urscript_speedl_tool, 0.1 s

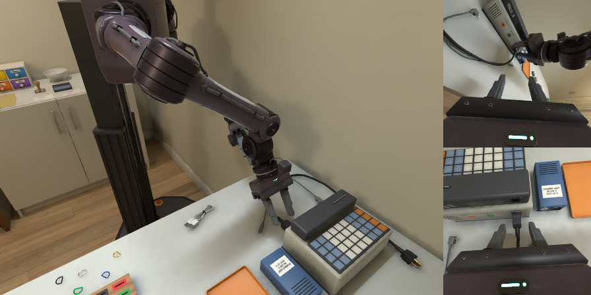R 157 550 484, 32 82 -47, -82 0 -57, 48. L 80 502 695, 21 31 -93, -41 -84 -37, 48. Camera 617, -1 55 83, 100 2 0

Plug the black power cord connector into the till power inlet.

speedl(in_tool([-0.001, -0.006, -0.141, 0.01, -0.02, -0.01]), a=5) # right
rq_move(144) # right
speedl(in_tool([0.000, 0.000, 0.000, 0.00, 0.00, 0.00]), a=5) # left
rq_move(143) # left
